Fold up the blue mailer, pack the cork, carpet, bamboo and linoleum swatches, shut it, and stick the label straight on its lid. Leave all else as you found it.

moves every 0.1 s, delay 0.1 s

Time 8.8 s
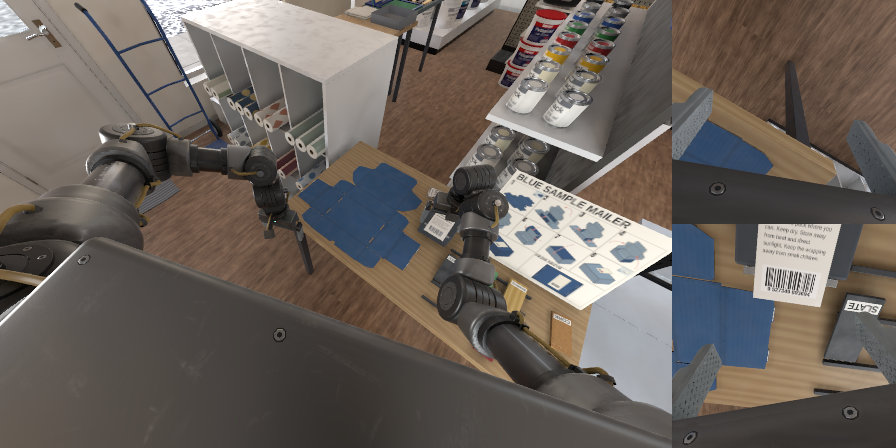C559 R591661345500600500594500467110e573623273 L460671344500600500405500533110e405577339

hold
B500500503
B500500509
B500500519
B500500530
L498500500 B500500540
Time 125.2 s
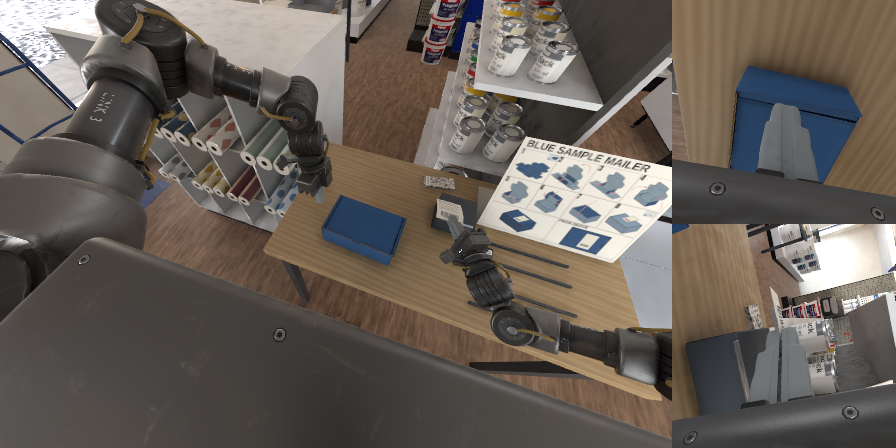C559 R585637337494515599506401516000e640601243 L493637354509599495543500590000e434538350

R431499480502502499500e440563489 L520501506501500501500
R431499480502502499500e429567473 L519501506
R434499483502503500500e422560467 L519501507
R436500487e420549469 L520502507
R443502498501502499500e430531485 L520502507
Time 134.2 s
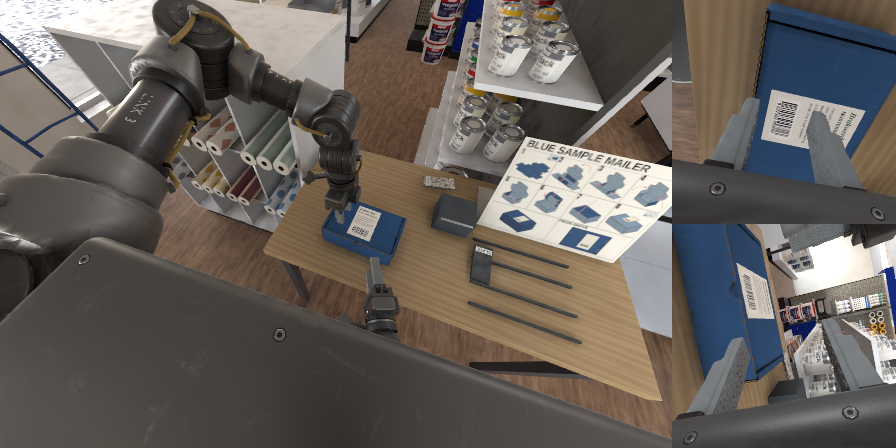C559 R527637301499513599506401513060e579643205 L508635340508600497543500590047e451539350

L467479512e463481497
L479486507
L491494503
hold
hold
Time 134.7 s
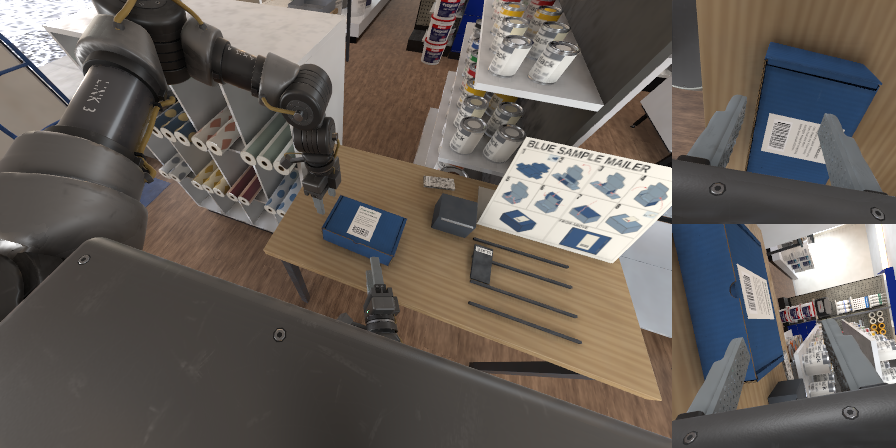C559 R527637302499513599506401513060e579643205 L498628345508600496543500590060e438532350

hold
hold
hold
R499500499 L499500499
hold
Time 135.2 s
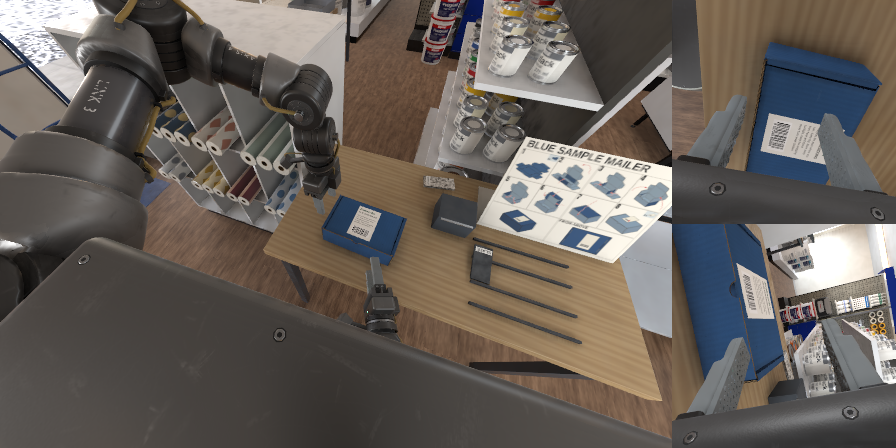C559 R527637301499513599506401513060e579643205 L498628345508600496543500590060e438532349

hold
hold
hold
hold
hold
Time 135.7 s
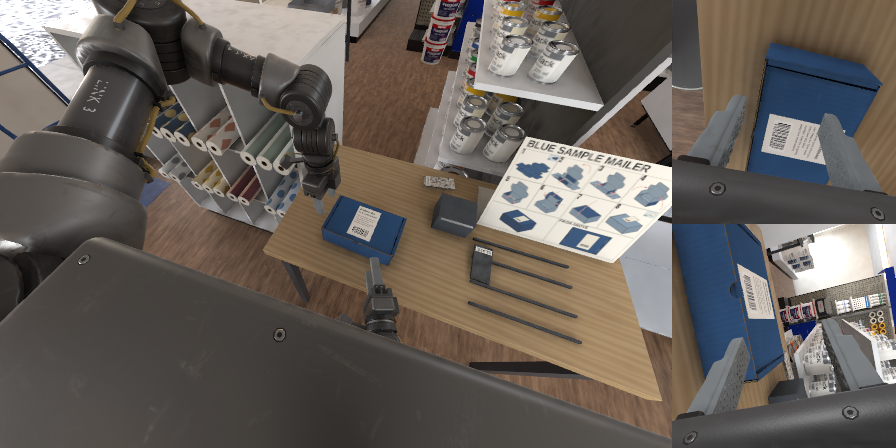C559 R526637301499513599506401513060e579643204 L497628344508600496543500590060e437532349

hold
hold
hold
hold
hold
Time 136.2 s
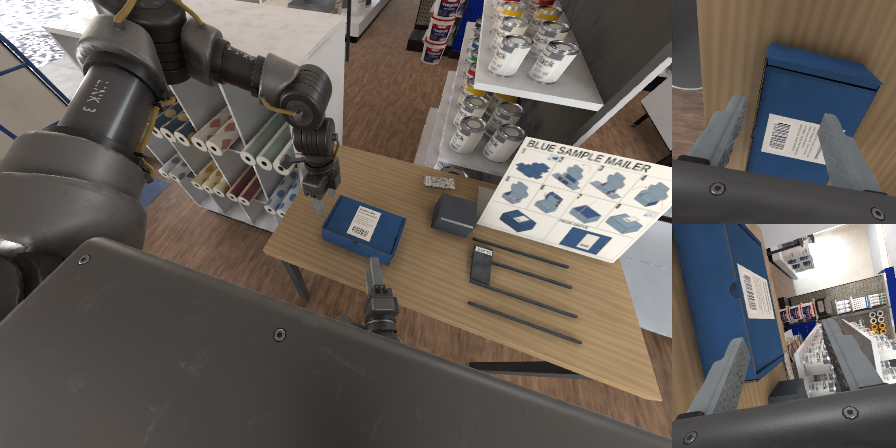C559 R526637301499513599506401513060e579643204 L497628344508600496543500590060e437532349

done
